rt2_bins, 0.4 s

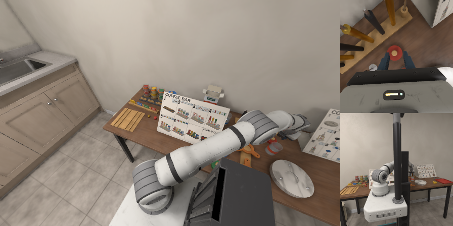R -512 -598 90, -23 -37 -90, -85 53 0, 38. Base. Head -66 47. Camera -44 77 757, 28 -62 -73, -91 -41 0

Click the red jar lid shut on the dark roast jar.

0 131 121 100 128 128 128 167 128 128 128 128 128
